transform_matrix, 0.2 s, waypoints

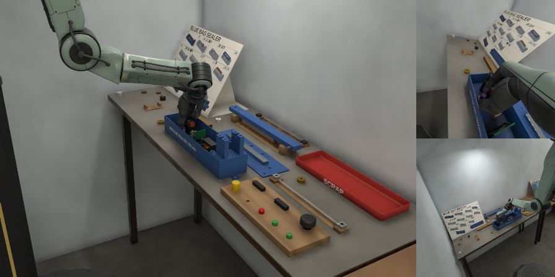R 497 43 56, -18 22 -96, 69 72 4, 10, tips 19 36 149, 21 77 150, 8 53 85, -13 48 78. Base. Camera -225 -1154 671, 51 74 -43, 83 -56 2
matrix: -0.699 0.692 -0.180 0.497 0.657 0.721 0.220 0.043 0.281 0.035 -0.959 0.056; gripper: 0.010; thumb: 0.019 0.036 0.149; index: 0.021 0.077 0.150; middle: 0.008 0.053 0.085; ring: -0.013 0.048 0.078
base: 0.000 0.000 0.000

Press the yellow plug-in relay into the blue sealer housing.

matrix: -0.699 0.692 -0.180 0.497 0.657 0.721 0.220 0.043 0.281 0.036 -0.959 0.073; gripper: 0.009; index: 0.021 0.076 0.150; middle: 0.007 0.053 0.088; ring: -0.013 0.048 0.079
